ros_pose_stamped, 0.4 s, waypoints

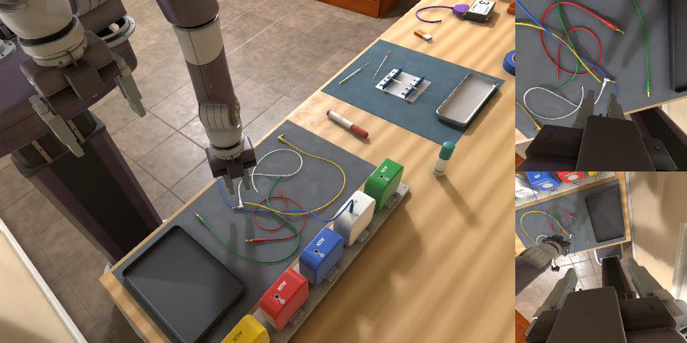R 348 49 379, 0 0 -100, 0 -100 0, 94. L 358 231 58, 1 -2 -100, -46 -89 1, 26. Camera 809 -29 720, -52 37 -77, 69 72 -12
right_pose: {position: {x: 0.3481, y: 0.0494, z: 0.3789}, orientation: {x: 1.000, y: -0.001, z: -0.001, w: 0.001}}
right_gripper: {position: 0.0940}
left_pose: {position: {x: 0.3583, y: 0.2315, z: 0.0583}, orientation: {x: 0.972, y: -0.235, z: 0.007, w: 0.007}}
left_gripper: {position: 0.0259}

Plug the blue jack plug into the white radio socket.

right_pose: {position: {x: 0.3462, y: 0.0497, z: 0.3794}, orientation: {x: 1.000, y: -0.001, z: -0.001, w: 0.001}}
left_pose: {position: {x: 0.3551, y: 0.2301, z: 0.0432}, orientation: {x: 0.972, y: -0.236, z: 0.000, w: 0.002}}
